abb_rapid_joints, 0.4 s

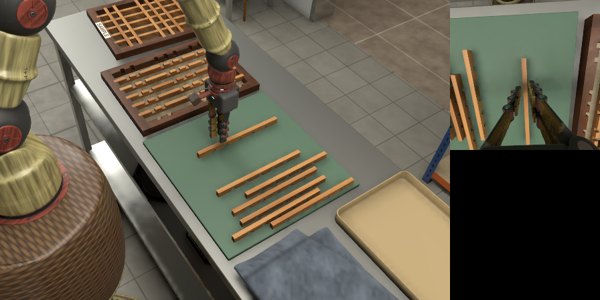R joints 10 29 35 92 2 24 6, 550 -71 71, 0 0 -100, 30 95 0, 18. Torso joints 368. Base. Camera -195 -665 1056, 53 41 -74, 64 -77 3
MoveAbsJ [9.9,29.2,35.2,91.6,2.1,24.3,5.6], vmax, fine, tool0;
g_MoveTo 18.4;
Set_torso [367.6];
Set_base [0.0,0.0,0.0];

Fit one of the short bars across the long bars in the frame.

MoveAbsJ [9.7,31.2,36.6,91.1,2.4,21.3,5.4], vmax, fine, tool0;
